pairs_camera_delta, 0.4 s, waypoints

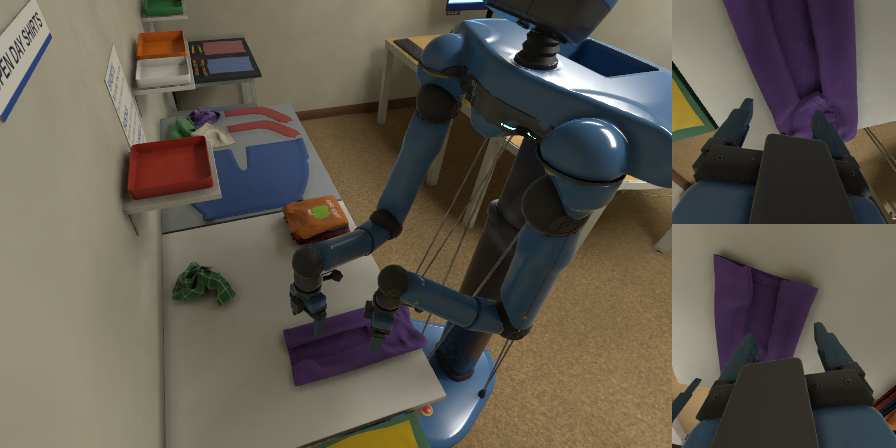R -77 263 1077, -4 76 65, -69 -49 53, 82. L 106 292 1053, -12 72 68, 16 -66 73, 84. Base. Camera 1023, 3 -73 -68

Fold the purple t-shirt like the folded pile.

R: position x=-30 y=-13 z=+10 rotation rx=+0.6 ry=-19.7 rz=-18.4 | L: position x=-79 y=+30 z=-38 rotation rx=-1.7 ry=+19.5 rz=+18.2 | base forward=+0 left=+0 turn_left=+0.0
